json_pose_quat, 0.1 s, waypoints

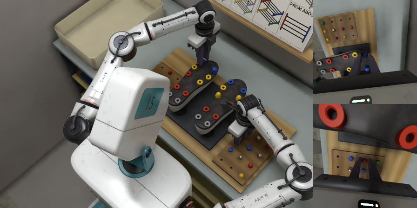R 471 -114 40, 0 0 -100, 100 -6 0, 26. L 601 172 187, 0 0 -100, 100 -6 0, 26. Base. Camera -129 -357 1344, 34 40 -85, 66 -74 -8
{"right": {"position": [0.471, -0.114, 0.040], "rotation": [0.000, 0.730, 0.684, 0.000], "gripper": 0.026}, "left": {"position": [0.601, 0.172, 0.187], "rotation": [0.000, 0.728, 0.685, 0.001], "gripper": 0.026}, "base": [0.000, 0.000, 0.000]}

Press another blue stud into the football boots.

{"right": {"position": [0.471, -0.115, 0.039], "rotation": [0.002, 0.731, 0.682, -0.001], "gripper": 0.000}, "left": {"position": [0.601, 0.173, 0.185], "rotation": [-0.001, 0.727, 0.687, -0.003], "gripper": 0.025}}
